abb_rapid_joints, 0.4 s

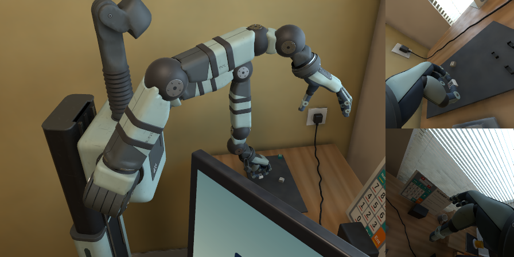R joints 155 -15 33 59 39 -54 -5, 562 15 565, 0 0 -100, 100 0 0, 81, tips 13 -10 103, 18 89 104, 3 90 105, -11 90 102. L joints 108 24 1 115 16 45 13, 429 342 47, 2 -1 -100, -86 -51 -1, 6, tips 14 -25 91, 15 -51 92, 6 -36 54, -8 -34 49. Torso joints 736. Base. Camera 402 -822 1065, -16 81 -56, 99 16 -6
T_ROB_R: MoveAbsJ [155.4,-14.9,32.6,59.2,39.1,-53.9,-4.5], vmax, fine, tool0;
T_ROB_R: g_MoveTo 80.6;
T_ROB_R: Set_thumb [12.5,-10.3,103.3];
T_ROB_R: Set_index [17.8,89.0,104.3];
T_ROB_R: Set_middle [3.3,89.6,105.3];
T_ROB_R: Set_ring [-10.6,89.9,102.2];
T_ROB_L: MoveAbsJ [108.3,23.6,1.3,115.0,15.7,45.3,13.3], vmax, fine, tool0;
T_ROB_L: g_MoveTo 5.7;
T_ROB_L: Set_thumb [14.5,-25.5,90.8];
T_ROB_L: Set_index [15.5,-51.1,91.9];
T_ROB_L: Set_middle [5.7,-36.5,54.0];
T_ROB_L: Set_ring [-8.1,-33.7,49.0];
Set_torso [735.7];
Set_base [0.0,0.0,0.0];

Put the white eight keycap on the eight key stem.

T_ROB_R: MoveAbsJ [155.4,-15.0,32.5,59.0,39.0,-54.0,-4.5], vmax, fine, tool0;
T_ROB_L: MoveAbsJ [100.7,18.9,18.9,120.9,60.9,34.4,76.5], vmax, fine, tool0;
T_ROB_L: g_MoveTo 0.0;
T_ROB_L: Set_thumb [15.5,-32.0,88.3];
T_ROB_L: Set_index [16.5,-44.2,88.5];
T_ROB_L: Set_middle [5.7,-37.5,53.0];
T_ROB_L: Set_ring [-8.1,-34.7,48.0];
